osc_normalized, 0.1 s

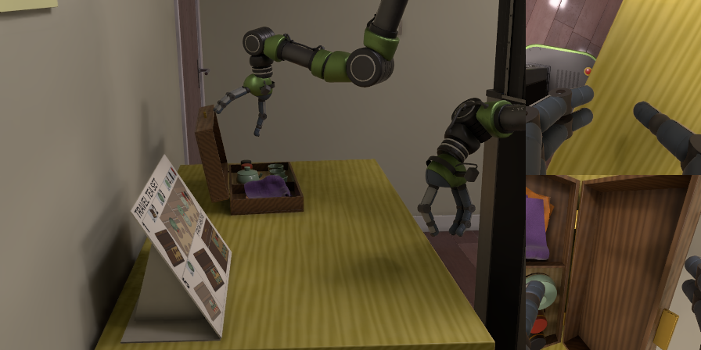R 456 -573 250, 57 0 -82, 82 10 57, 126, tips 0 -73 145, 12 72 147, -12 72 146. L 200 139 128, 10 23 -97, 99 7 12, 36, tips 0 27 145, 12 -26 147, -12 -26 147. Base. Camera 907 1259 619, -26 -92 -27, -96 28 -3

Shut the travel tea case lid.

[0.066, -0.003, -0.046, 0.014, 0.009, -0.037, -1.00, 0.000, 0.000, 0.000, 0.000, 0.000, 0.000, 0.000, 0.000, 0.000, 0.000, 0.000, 0.000, 0.000, 0.000, 0.000, 0.42, 0.000, 0.000, 0.000, 0.000, 0.000, 0.000, 0.000, 0.000, 0.000, 0.000, 0.000, 0.000]
